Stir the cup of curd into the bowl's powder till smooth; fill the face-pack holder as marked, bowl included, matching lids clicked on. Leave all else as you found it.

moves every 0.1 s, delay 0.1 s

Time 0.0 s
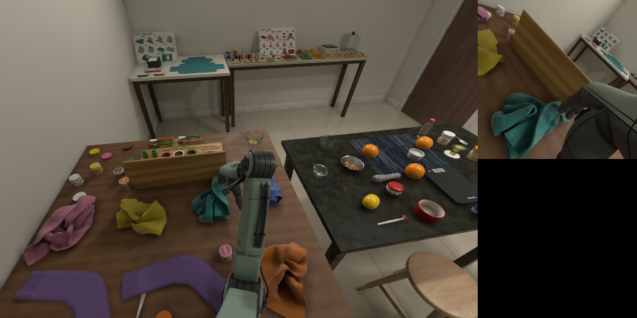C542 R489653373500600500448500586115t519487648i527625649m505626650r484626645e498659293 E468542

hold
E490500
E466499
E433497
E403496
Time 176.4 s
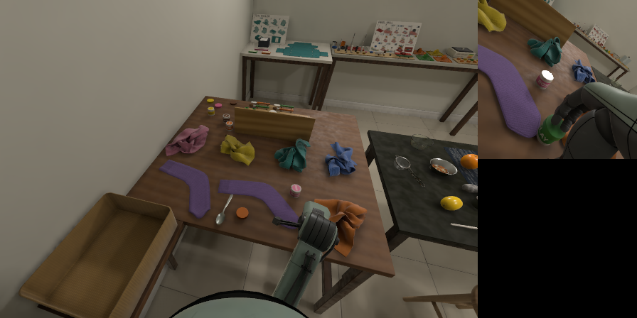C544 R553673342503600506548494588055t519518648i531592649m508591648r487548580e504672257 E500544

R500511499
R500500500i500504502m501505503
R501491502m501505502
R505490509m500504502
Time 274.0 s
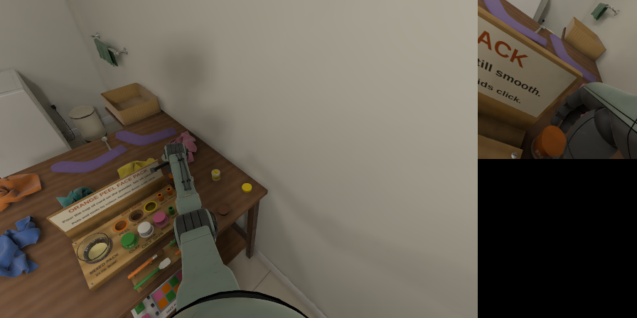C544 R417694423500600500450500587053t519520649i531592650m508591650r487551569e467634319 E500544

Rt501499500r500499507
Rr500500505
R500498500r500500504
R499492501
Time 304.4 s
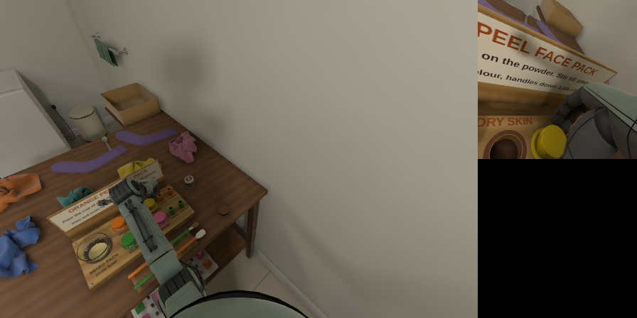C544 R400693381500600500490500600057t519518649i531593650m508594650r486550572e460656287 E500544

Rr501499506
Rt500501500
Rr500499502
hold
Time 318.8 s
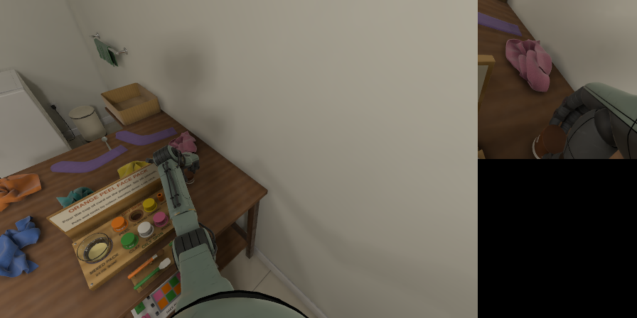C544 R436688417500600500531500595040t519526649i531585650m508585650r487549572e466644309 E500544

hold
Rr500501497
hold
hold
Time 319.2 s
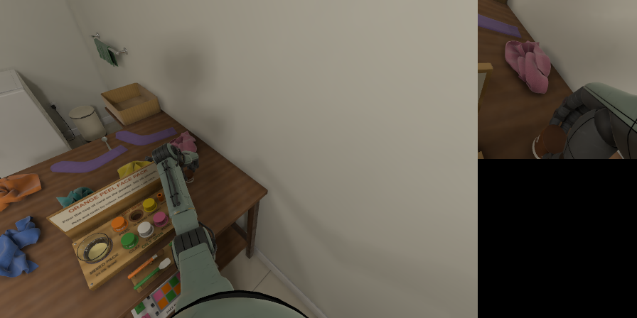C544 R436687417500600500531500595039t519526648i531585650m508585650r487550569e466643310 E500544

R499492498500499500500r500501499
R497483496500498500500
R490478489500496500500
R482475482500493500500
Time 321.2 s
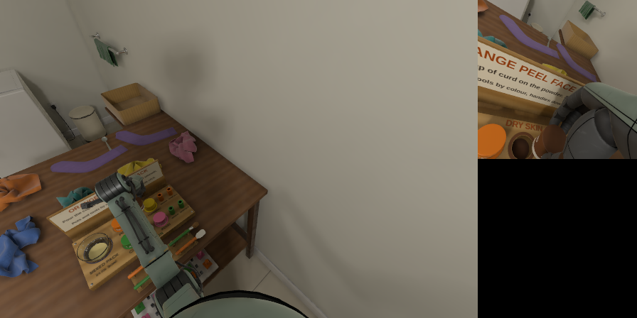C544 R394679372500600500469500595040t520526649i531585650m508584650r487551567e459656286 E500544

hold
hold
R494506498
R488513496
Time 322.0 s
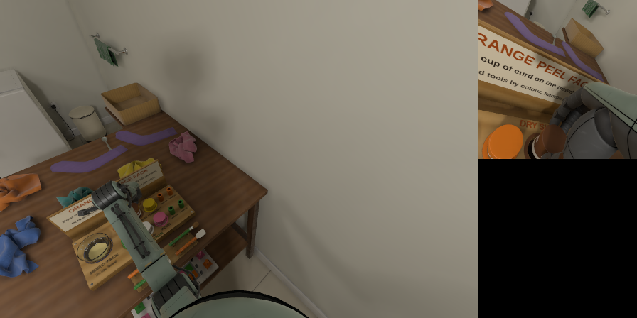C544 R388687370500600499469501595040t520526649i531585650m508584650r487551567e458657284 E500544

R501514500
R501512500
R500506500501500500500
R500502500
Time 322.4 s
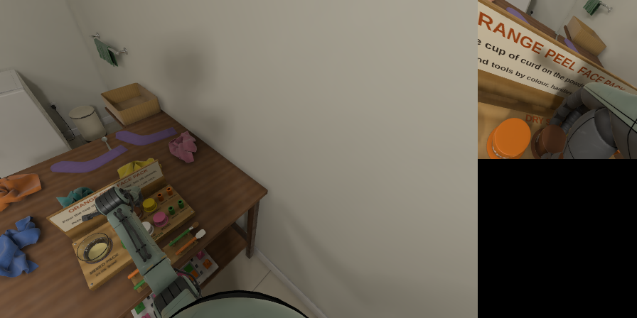C544 R388693370500600500469500595040t520526649i531585650m508584650r487551567e459658283 E500544

hold
hold
Rt503523494i498488497m499489496
Rt501510498i499495499m500495499
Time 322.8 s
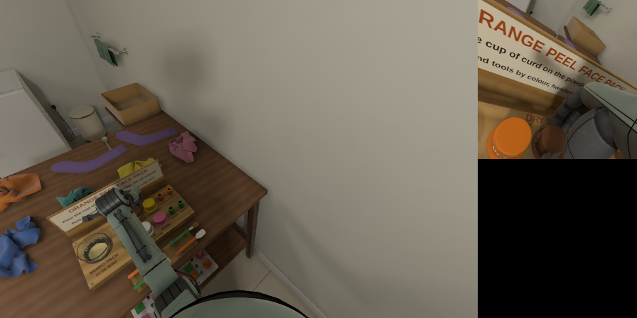C544 R388693370500600500469500595040t520526649i531585650m508584650r487551567e459658282 E500544

Rt500499500i500501500m501500500
Rm500501500
Ri500501500m500501500
Rt500500499i500501500m500501500
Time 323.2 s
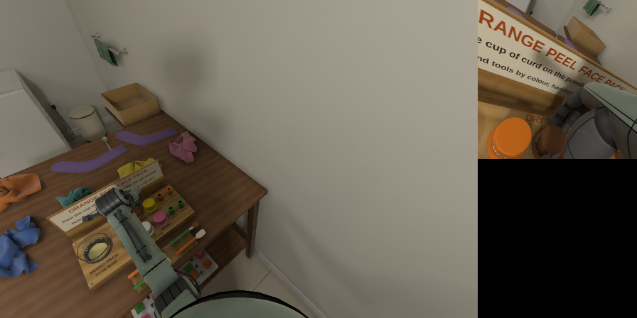C544 R388693370500600500469500595044t520523649i531586650m508586650r487551567e459658282 E500544

Rt500499500i500502500m500502500
Rt500495500i500506500m500507500r500499502
Rt500494500i500506500m500507500r500499506
Rt499497500i499504500r500498509
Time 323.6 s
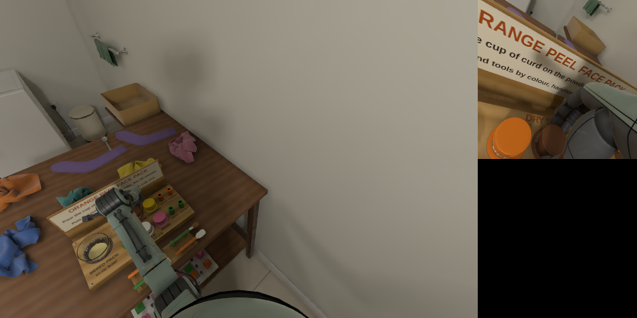C544 R388693370500600500469500595051t520521649i532591650m508590650r487551568e459658282 E500544

Rr500498508
Rr500499506
hold
Rr500500502
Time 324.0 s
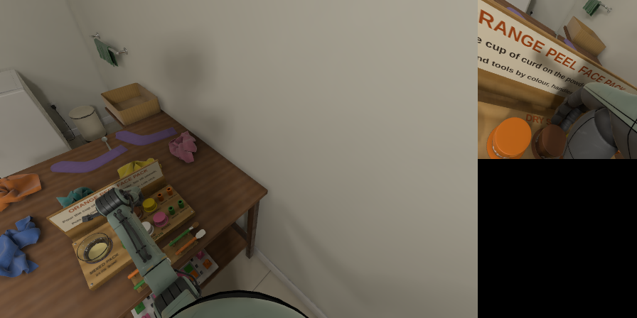C544 R388693370500600500469500595056t519519649i531593650m509594650r487549578e459658282 E500544

hold
hold
R500492500
R500482500
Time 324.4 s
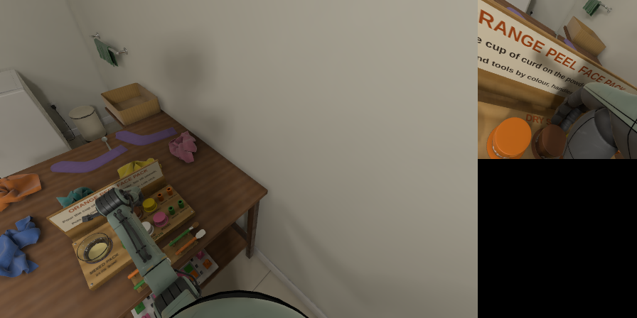C544 R388693370500600500469500595056t519519649i531593650m509594650r487549579e459658282 E500544

R500471500
R500463500
R500458500
R500457500
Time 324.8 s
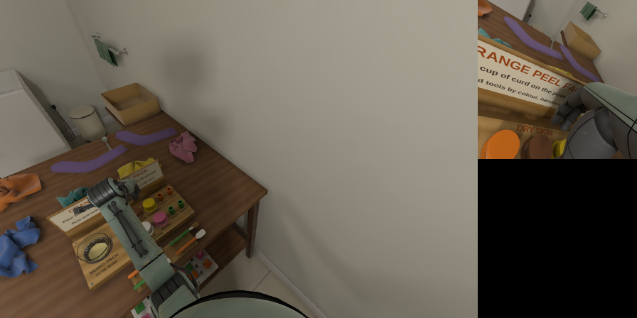C544 R388679370500600501469499595056t519519649i531593650m509594650r487549579e457656285 E500544

R500459500
R500463500
R501473500
R500482500
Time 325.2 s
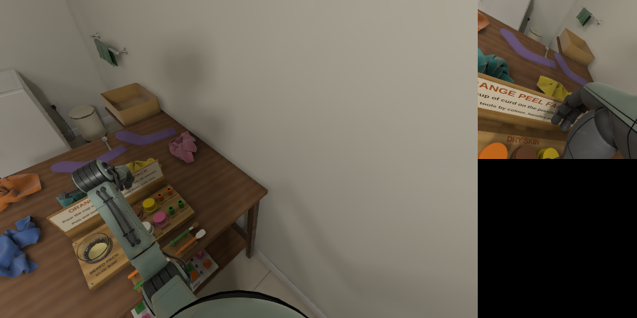C544 R388661370500600501469499595056t519519649i531593650m509594650r487549579e452651289 E500544

R500491501
hold
hold
hold
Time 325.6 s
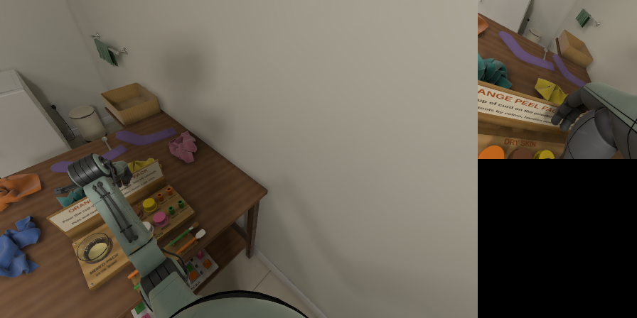C544 R388658370500600500469500595056t519519649i531593650m509594650r487549579e450649291 E500544

hold
Rt500497501i499505501m499494498
Rt500487502i496514502m498476485
Rt500478501i494525500m498466466
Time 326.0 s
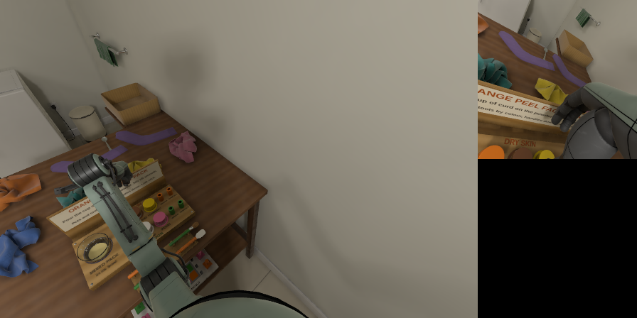C544 R388658370500600500469500595057t519517649i530596651m508590649r487549579e450649291 E500544

Rt500476499i493524498m500468450
Rt500481497i493514497m501484458
Ri495507498m501495480
Ri497503499m501498492
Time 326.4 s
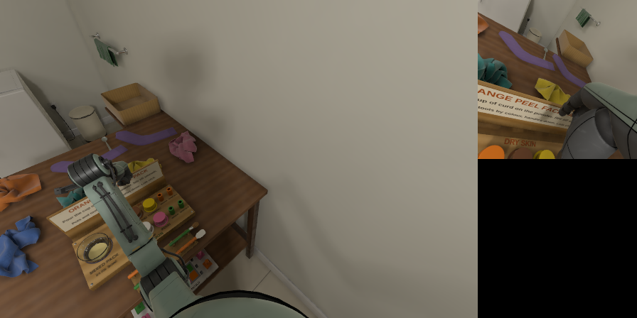C544 R388658370500600500469500595079t519490648i521622649m507553595r487549579e450649291 E500544

Rm500499496
hold
R502501497499499501500t500502501i500498501
R507504490499498502500t500506501i500495501
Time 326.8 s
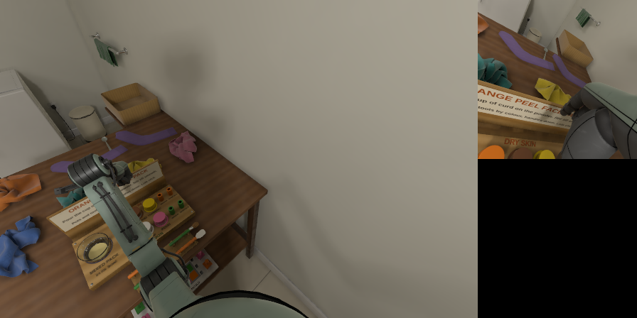C544 R388658370500600500469500595082t519487648i520624649m508552590r487549579e450649291 E500544

R514509482498497504500t500509501i500492501
R521514472497495506500t500511501i500491501
R526518466496494507500i500490500
R528520463495493508500t501506500i500490500
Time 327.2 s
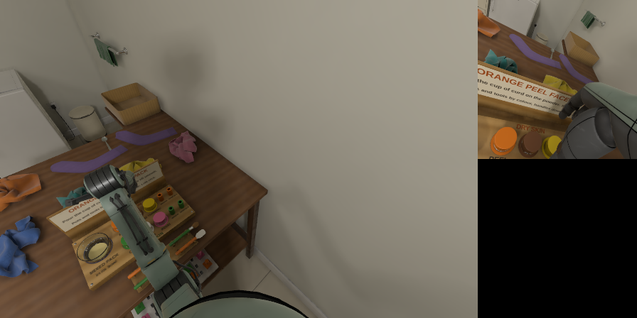C544 R395663360493600497463501593067t519497649i520614650m508552590r487549579e458656285 E500544

R529520461494492508500t501504499i500490500
R529521461494492508500t500503498i500490500
R528521461495493509500t500506499i500489500
R529521461495493509500t500508500i500489500
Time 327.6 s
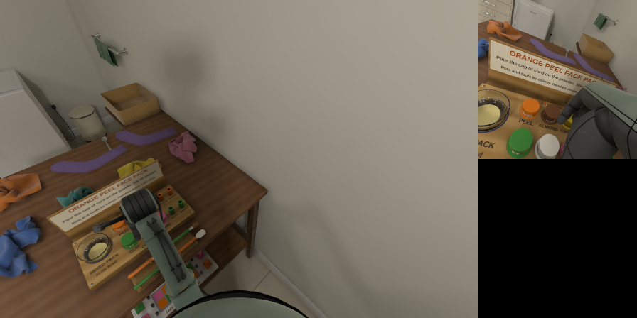C544 R407672342481597488453502588053t520504649i520601650m508552590r487549579e475667271 E500544

R529521462494493508500t500510500i500489500
R529522462494492508500t500511500i500489500
R528521462495492508500t499511500i500489500
R526520464495493507500t500510500i501489500
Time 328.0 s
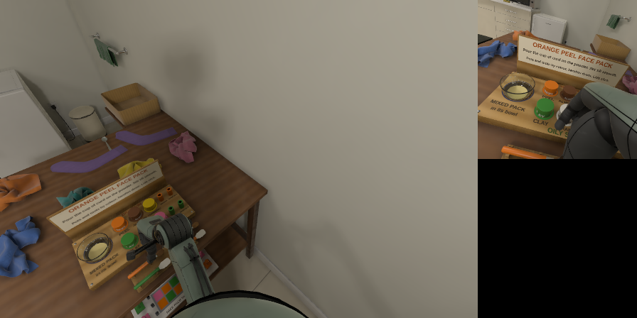C544 R419681324470593478443501582035t520516649i520587650m508552590r487549579e491672252 E500544

R522517469495495506500t500510500i501494500
R516512478496496505500t500510500i500494500
R510508487498497503500t500511500i500497500
Rt500501499i500497499
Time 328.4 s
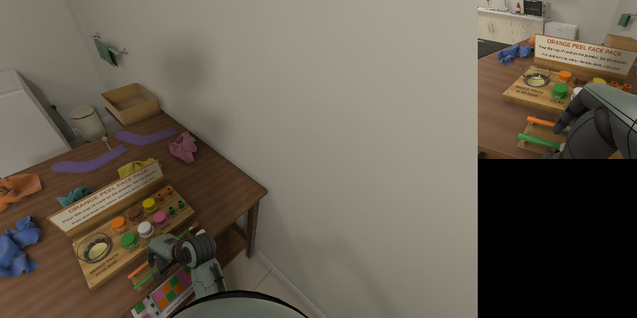C544 R428687312464589471437500578018t519528649i521578650m508552590r487549579e499672235 E500544

Rt501508498i502490497m500500498r500500498
Rt500502500i500499500m500501500r500500501
R500500500i499502501r500500501
Rt500501501m500500501
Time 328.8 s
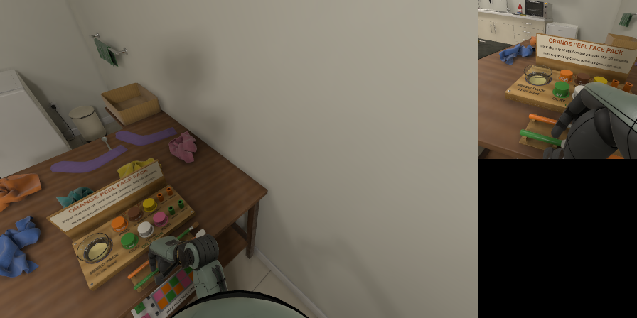C544 R428688311464588471436500577009t520534648i522573649m508553589r487548579e500672233 E500544

R495504501t500505499i500496499m500500499r500500499
R488511503t500502500i500501500m500499500r500499500
R482518504r500499500
R481523505m500500501r500500501
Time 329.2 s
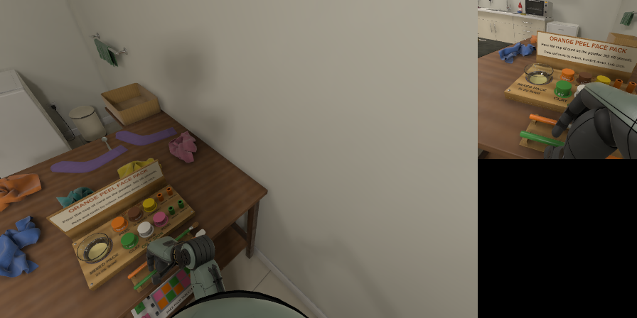C544 R425691312464588470436500577007t520537648i521574650m508552589r487548580e499672234 E500544

R486523503500500500500
R494520501r500501500
R499512500
R500505500
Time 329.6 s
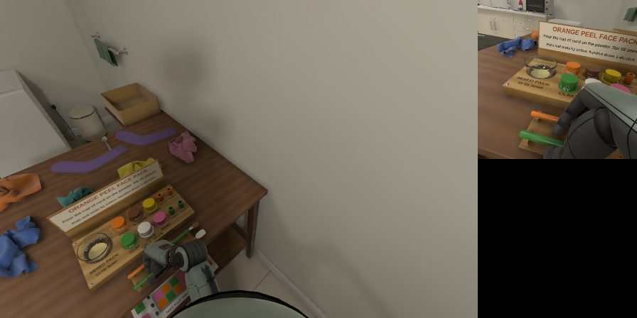C544 R420701313464588470436501577009t520536649i521576650m508553590r487548580e500672235 E500544

hold
hold
hold
Rt500504500i500497500
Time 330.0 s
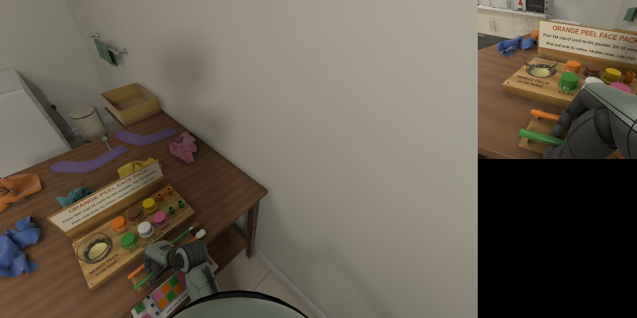C544 R420701313464588470436500577009t520536649i521576650m508553590r487549580e500672235 E500544

Rt500505500i501495500
Rt500505500
Rt499504500i500495500
Rt500504500i500495500
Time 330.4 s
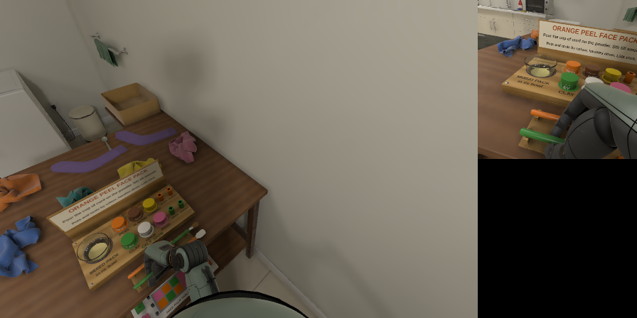C544 R420701313464588470436500577002t520541649i522572650m508553590r487549580e500672235 E500544

Rt500504500i500495500
Rt500502499i500497499
Rt500507497i501493497m500500497r500500498
Rt501512496i502489496m500499496r500500496
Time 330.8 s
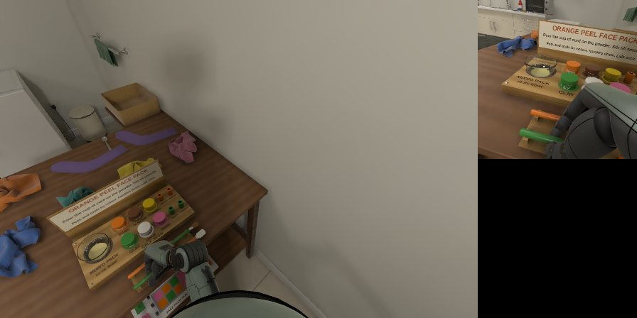C544 R420701313464588470436500577000t519542649i521569651m508553590r487549580e500672235 E500544

Rt501513496i502489496
R500493500m500500496r500500496
R500484500i502489496m500500496r500500497
R500476503501500499500m500500496r500500497
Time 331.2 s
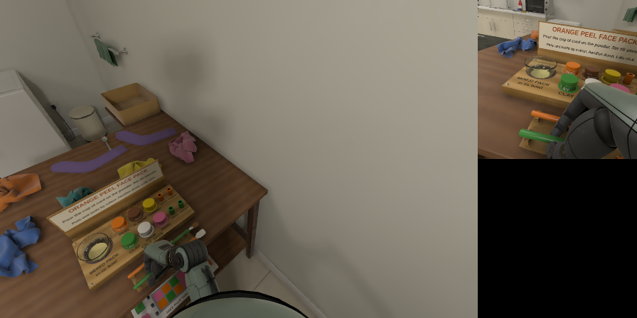C544 R420699313464588470436500577000t519543648i522568650m508552585r487549575e500672235 E500544

R501472508502499496500t502512496m500500496r500500497
R502476516504499492500
R502484525506499489500m500500496r500501497
R503490530508498486500
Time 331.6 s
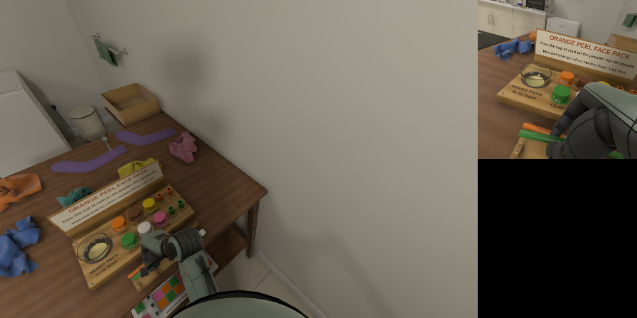C544 R421689319472593475436502577000t519543648i522568650m508552580r487549572e496673242 E500544

R504491532509498485500m500500497r500501497
R503490533509498484500
R503491533509499484500m500501498r500501498
R503491533509499484500
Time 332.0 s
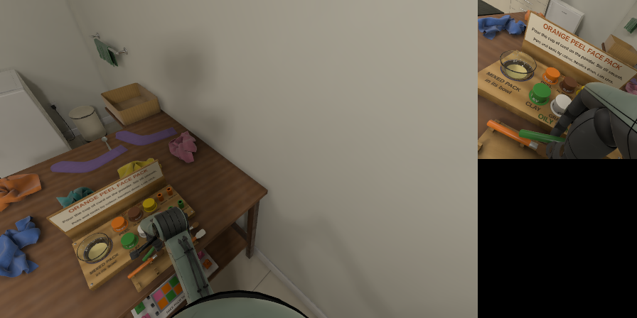C544 R423685334495599487435507575000t519543648i522568650m508552577r487550568e488672257 E500544

R504492533509498484500
R504492533509498484500
R503492532510499484500
R503492533510498485500
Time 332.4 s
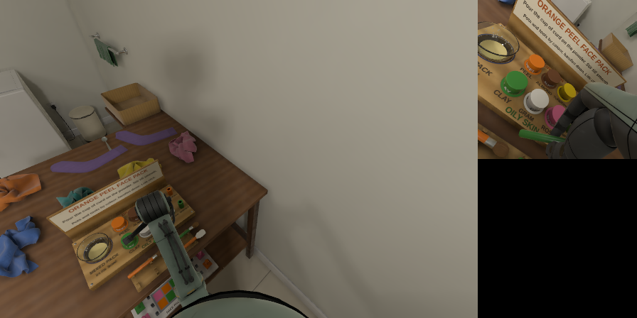C544 R426681349520598500435513575000t519543648i522568650m508553576r487551568e479668269 E500544

R503492533510498485500
R504493533510499484500
R504493532510498484500t503512497m500501500r500501500
R504493533510498484500
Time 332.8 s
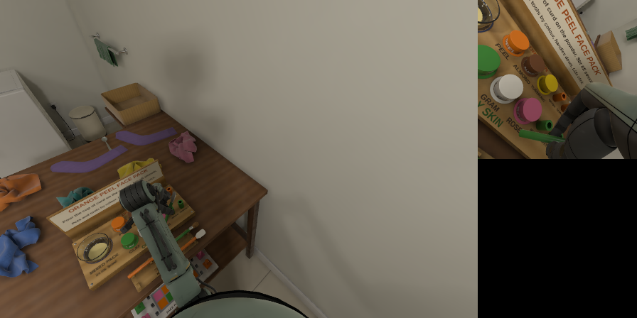C544 R429678365542589514437518576000t519543648i522568650m508553576r487551567e471664277 E500544

R504494533510498484500
R503494532509498485500
R504495530509498486500
R503496524508498489500
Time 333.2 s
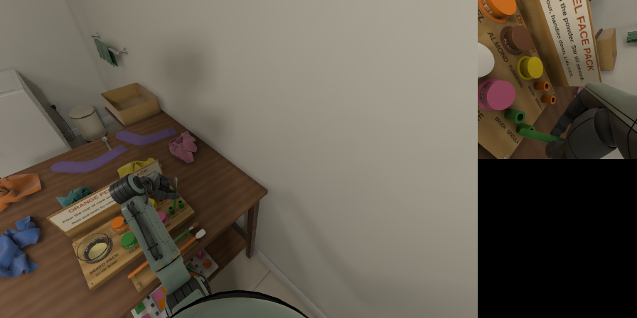C544 R431674380562574527440522577000t520543648i522568650m508554576r487552567e465660283 E500544

R502498516505499493500
R502499509503499496500
hold
hold
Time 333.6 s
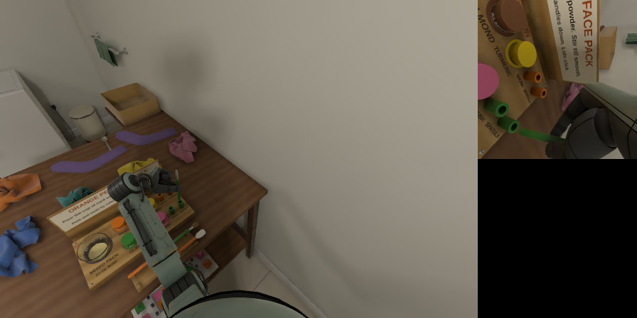C544 R433673387568566532441523578000t520543648i522568650m508554576r487552567e462658285 E500544

R500500500501500500500
R500503498502500500500
R500507496503500501500
R500509497503500501500
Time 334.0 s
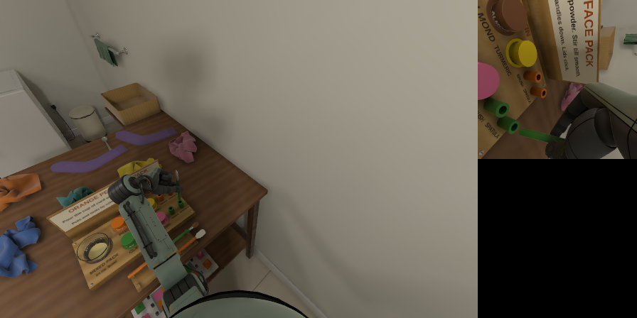C544 R433674386568565533441521578000t520543648i522568650m508554576r487552567e463659284 E500544

R500508499
R500506500
R500504501
R500502502
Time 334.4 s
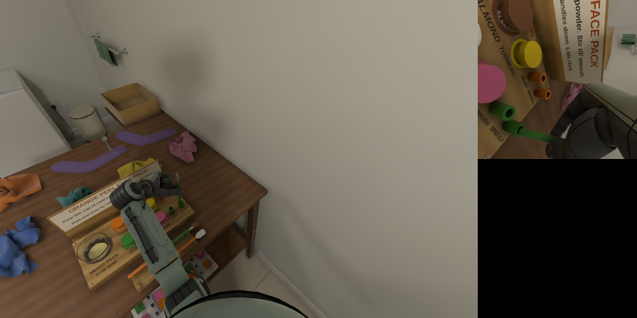C544 R433677386568565535441520579000t520543648i522568650m508554576r487552567e464660282 E500544

R500501502
R500501502
R500501502501500500500
R500501497507500500500
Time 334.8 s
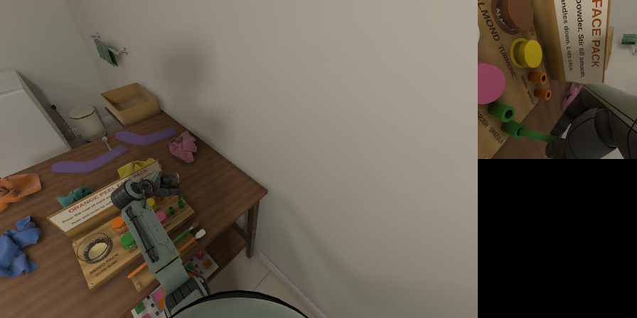C544 R433677387568565535441519579000t520543648i522568650m508554576r487552567e464660283 E500544

R500501491514500499500
R500501488517500499500
R500502488518500499500
R500504489518500499500
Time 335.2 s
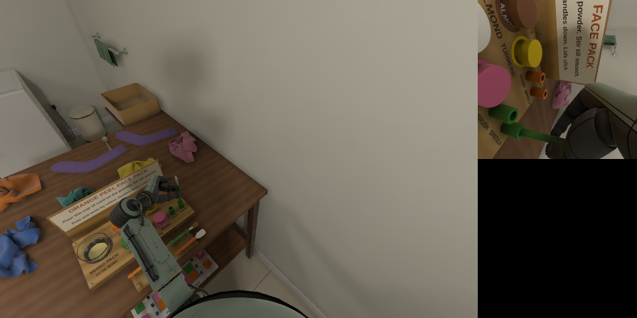C544 R433678384568556547442503581000t520543648i522568650m508554576r487552567e468664275 E500544

R499505490516500499500
R499503493510500500500
Rt503512496i501490497
hold
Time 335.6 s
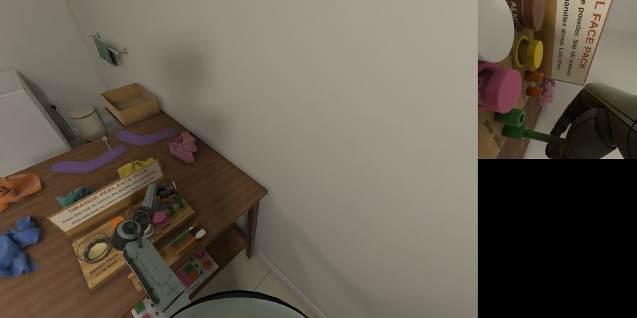C544 R432678380569546557442488580000t520543648i522568650m508554576r487552567e473668266 E500544

R501500501500500499500
hold
R500501500
R500506500
